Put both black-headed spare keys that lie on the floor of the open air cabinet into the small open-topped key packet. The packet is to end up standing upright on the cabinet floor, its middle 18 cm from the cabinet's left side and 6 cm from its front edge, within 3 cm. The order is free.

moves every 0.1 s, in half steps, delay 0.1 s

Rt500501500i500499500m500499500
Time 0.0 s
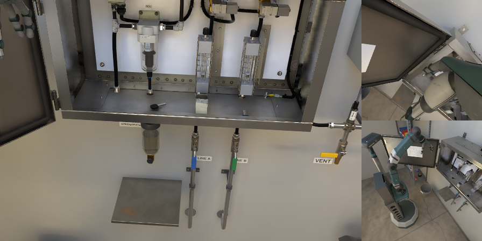C533 R415567429500600500506500600096t515488623i521606624m504606625e414575334

R514502504501506502500t500512501i500488501m500488500
R535504508500516504500t500511501i500487501
R559508514502528508500t500515501i500486501m500488500
R584512521503540512500t500512500i500488500m500488500
R599516523504546514500t500505500i500499500m500497500
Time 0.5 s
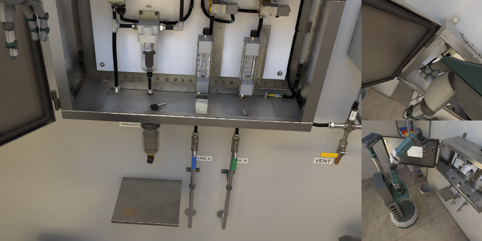C533 R423568431495600501520500598075t515502624i521591626m504594625e414575335

R607516526505546513500t500513500i500493500m500495500
R612518525507546512500t500504500i500497500m500495500
R612520525509544511500i500496500m500495500
R610522526509542511500t500501500m500499500
R610524526510540510500t501517498i500490499m500495499
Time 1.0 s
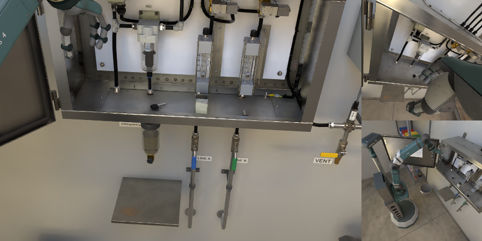C533 R450573439485598511558500581058t515511624i521584626m504585625e417575340

R608526527512538509500t500501500i500499500m500499500
R607530528514536508500t500496500i500501500m500498500
R603534530516534507500
R600540532516532507500
R593550534518530508500
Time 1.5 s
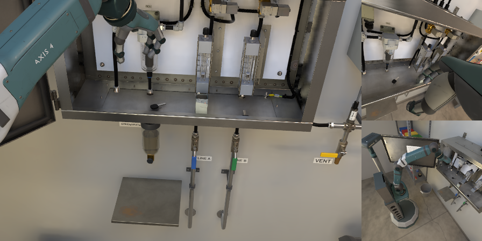C533 R476581448482594528582498558056t515511624i521583626m504583625e422577347

R588560537521530509500
R579566537524530509500
R571572540524528509500
R570576541524526509500
R568578542525526511500
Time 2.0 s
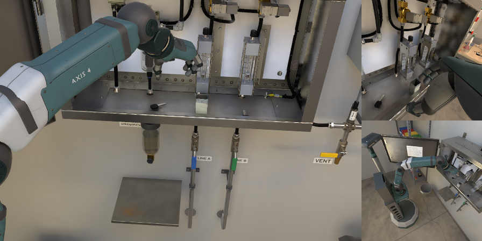C533 R497597459485586549594497534057t515510624i521583626m504583625e427578351

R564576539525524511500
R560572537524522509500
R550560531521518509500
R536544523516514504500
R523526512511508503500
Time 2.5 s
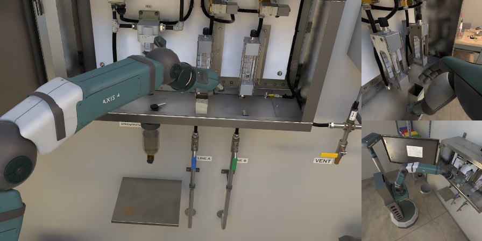C533 R512614470489573568599502515057t515510624i521583626m504583625e434581358

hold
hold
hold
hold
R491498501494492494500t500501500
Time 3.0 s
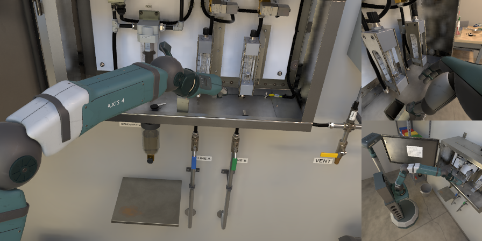C533 R514616471490570571599502512057t515510624i521583626m504583625e435582359

R482496501489484485500t500510500i500494500m500497500
R473492502484478477500t500503500i500497500
R468490505480472473500t501513498i500491499m500495499
R466490506476468470500t500498500i500501500m500499500
R468492509475466468500t500497500
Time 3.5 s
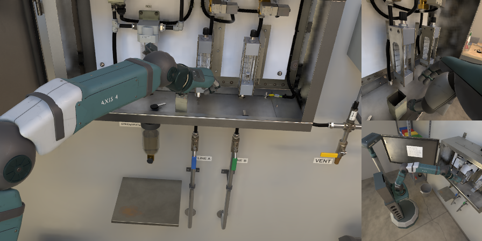C533 R508615471491581559594487531044t516519624i521577625m504579625e433581358

R469494511476466467500
R473494513475466468500
R476496514476466470500
R479498515474466471500
R480498516474466471500
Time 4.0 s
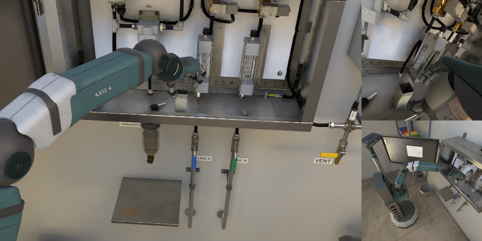C533 R502614473502593537573473563051t515514624i521580626m504580625e432581359

R482500517474466471500
R489502518472466472500
R494502517469466474500
R497506518468466477500
R499508519469466479500
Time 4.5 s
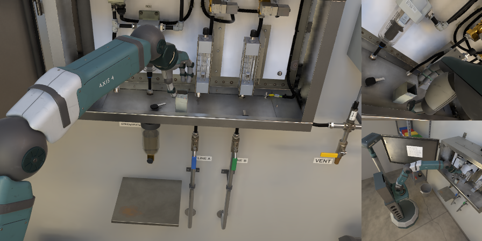C533 R499615476518597515542479588051t515514624i521580626m504580625e434585366

R503510517468466481500
R505510516469468483500
R504508514477474488500
R503504510485482490500
R502502503493490495500
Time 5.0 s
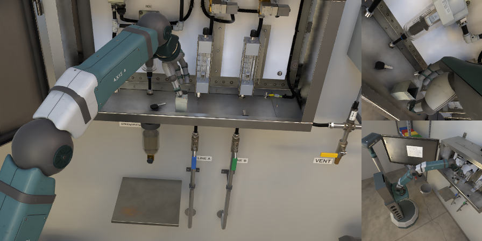C533 R500617480531595497514498599051t515514624i521580626m504580625e440593378

hold
hold
hold
R498516501t500503500i500498500m500499500
R496532500t500507500i500495500m500498500
R494538501t500502500i500498500m500499500
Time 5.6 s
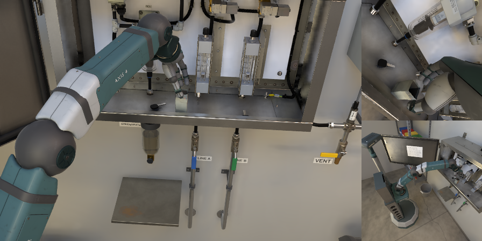C533 R500619480533594496511500599050t515515624i521580626m504580625e441595380

R494534501t500506500i500496500m500497500
R496522500t500499500i500499500m500498500
hold
Ri500501500
Rt500504500i500494500m500495500
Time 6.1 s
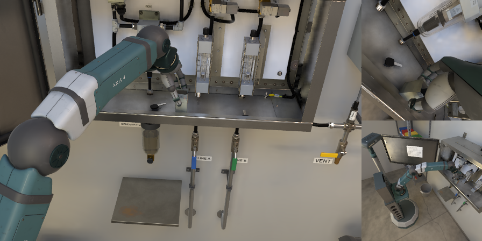C533 R499625480533594496511500599043t515518624i521576626m504577625e439592377

hold
Rm500495500
Rt500504500i500494500m500495500
Rt500504500i500494500m500495500
Rt500504500i500494500m500495500
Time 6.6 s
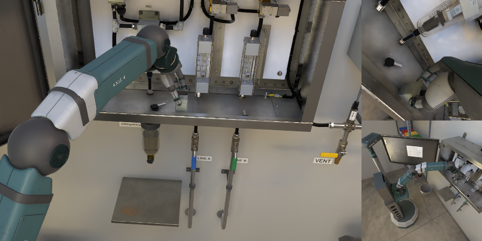C533 R499625480533594496511500599031t515522625i521568626m504570625e439592377

Rt500501500i500498500m500499500
Rt500505499i500496499
Rt500508498i500495498m500499499
hold
Rt501508498i500494498m500497499
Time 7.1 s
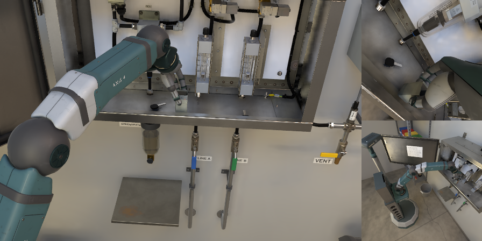C533 R499625480533594496511500599029t515523624i521567626m504569625e439592377

Rt501508499
hold
R500496500
R492480502500500500500
R477466504500496500500
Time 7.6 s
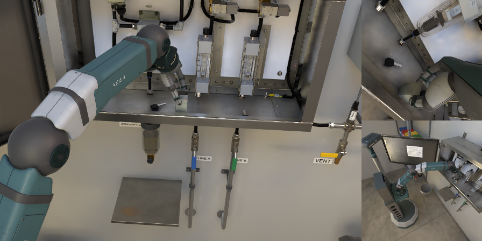C533 R499624480532595496511500599029t515523625i522566625m504568625e440592378

R445470509500492500500
R416482511500488500500
R399492512500484500500
R394498513500482500500
R392500514500482500500
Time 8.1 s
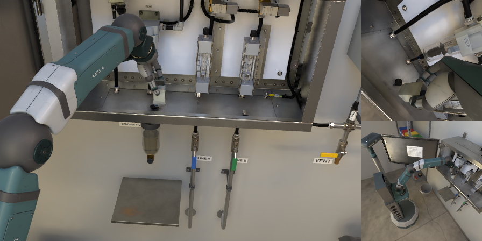C533 R481619483533594500501500600029t515523625i522566625m504568625e433589375

R395502514498482501500
R416512511498486501500
R444524507500490500500
R470528504
R486524504
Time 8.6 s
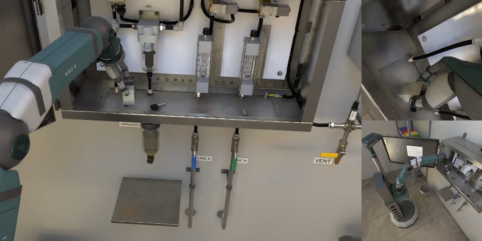C533 R461622485533594504488500599029t515523625i522566625m504568625e426585371

R495514503
R498506501
hold
hold
Rt501506499i499496500
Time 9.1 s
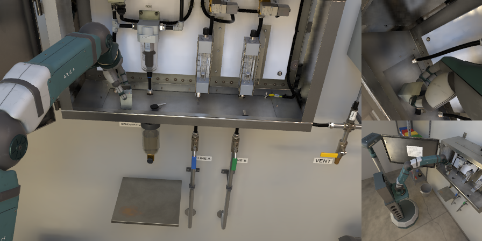C533 R460625486532595504488500599029t515523625i522566625m504568625e425585371

Rt500502500i500499500m500499500
Rt500499500i500501500m500501500
Rt500497500i500503499m500503500
Rt500495500i500505500m500506500
Rt500491500i500511500m500509500
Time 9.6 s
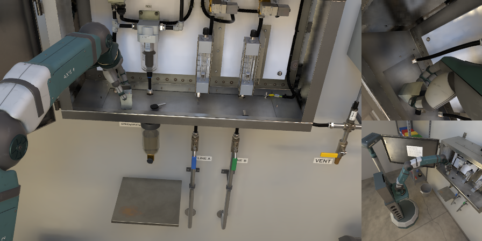C533 R459625486532595504488500599033t515521625i521569625m504570625e425585371

Rt500495500i500509500m500507500
Ri500506500m500504500
Ri500501500
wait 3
R500496500
R500482500e500482500
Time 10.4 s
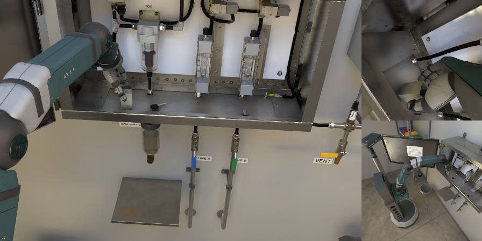C533 R459625486532595504488500599047t515515625i521578626m504578625e425585371

R500464500e500464500
R500452500e500454500
R500450500e500456500
R500452500e500458500
R500460500e500458500
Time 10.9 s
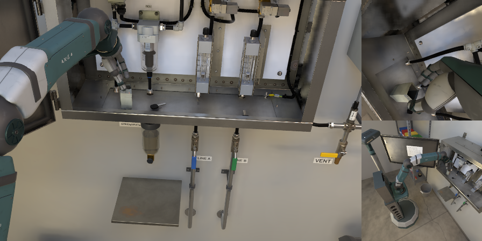C533 R460616486532595504488500599047t515515625i521578626m504578625e425576371

R500476500e499464498
hold
R500500500
hold
hold
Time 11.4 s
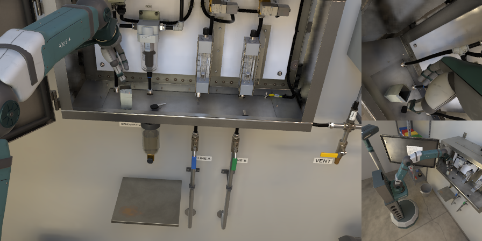C533 R460610486532595504488500599047t515515625i521578626m504578625e425570371

hold
R522504490499510505500t500489500i500512500m500511500
R548508479499520510500
R577512469497530515500m500510500
R594514462497538518500
R607518457496544521500
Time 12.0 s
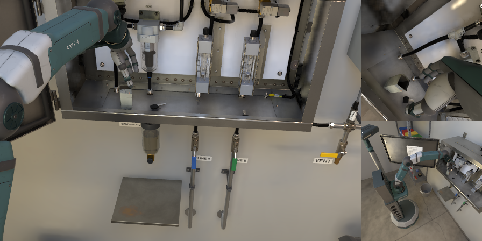C533 R468612482526596499501501600067t515506625i521589626m504588625e428570371

R612518454496546521500
R614518453498546520500
R614518453498546520500
R615518452499546519500
R614520453499546519500
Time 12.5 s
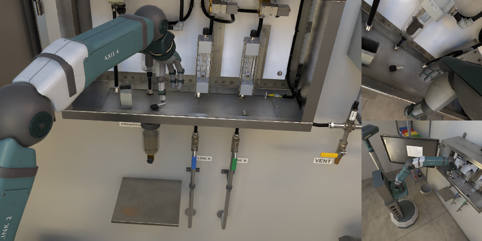C533 R495617470505599489541508591070t515504625i521589626m504589625e438574373

R608518451500544516500
R601516455499540514500
R580512463500532512500
R557510474501522509500
R529504486500512504500
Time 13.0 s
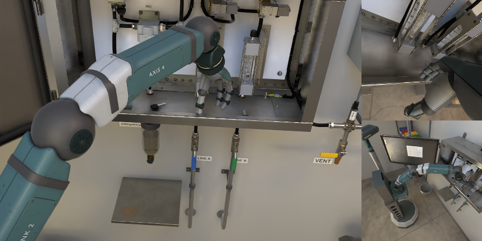C533 R521621459486599491570517569070t515504625i521589626m504589625e453583376

hold
R503500498
hold
hold
Rt516507501i500509498m500504500
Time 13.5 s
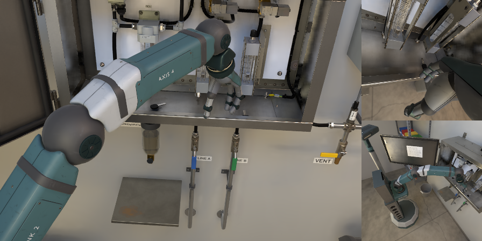C533 R525622457483598492574518565070t515504625i521589626m504589625e455585377

Rt544532494i502526493m500516500
Rt556558477i504542482m500538495
Rt540576459i504539479m500556480
Rt501574454i504528479m500546478
Rt486549467i502514487
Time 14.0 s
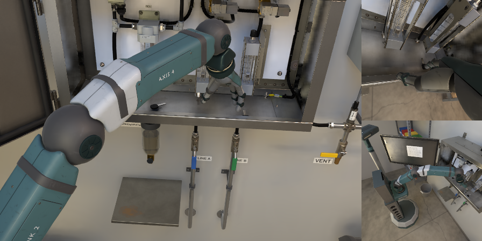C533 R525622457483598492574518565058t573554607i525628611m504626622e455585376

Rt483524484i501508492m500509491
Rt492508494
R498502501t495504498
R496514509500506504500
R495528519501514509500t498501500
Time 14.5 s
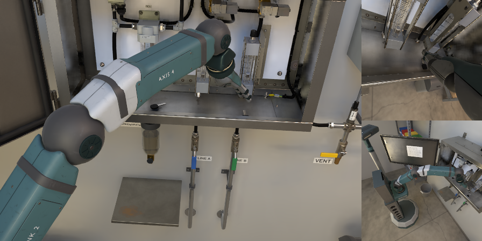C533 R525622457483598492574518565030t558603574i527643597m504653603e455585376

R493538527503518512500
R493540527503520512500t499500501
R493536520501514509500
R497530511500508504500
R499522505501504502500t501500500
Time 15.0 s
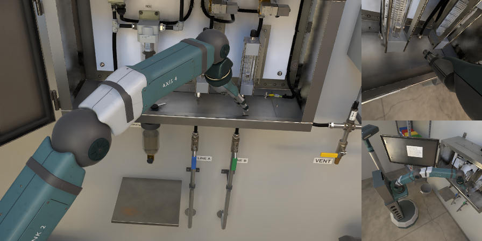C533 R523631463473596496580525555029t556604574i527643597m504653602e457590381

R498518504
R499512503
hold
Rt499501500
hold
